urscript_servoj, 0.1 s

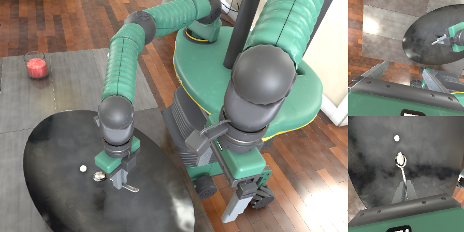R joints -23 85 79 52 -79 83 -52, 451 250 112, 0 2 -100, -81 -58 -1, 9. L joints 23 2 -22 111 1 68 -46, 304 442 342, 0 0 -100, 0 -100 0, 110. Torso joints 321. Camera 516 661 797, -30 -64 -71, -94 31 12
servoj([-0.3986, 1.4881, 1.3770, 0.9105, -1.3758, 1.4447, -0.9009]) # right
rq_move(235) # right
servoj([0.4080, 0.0262, -0.3839, 1.9365, 0.0098, 1.1800, -0.7955]) # left
rq_move(0) # left
set_torso([0.321])

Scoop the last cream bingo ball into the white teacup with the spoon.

servoj([-0.3223, 1.4859, 1.4017, 1.0282, -1.3877, 1.4416, -1.0167]) # right
rq_move(253) # right
servoj([0.4075, 0.0230, -0.3835, 1.9311, 0.0082, 1.1879, -0.7940]) # left
set_torso([0.318])
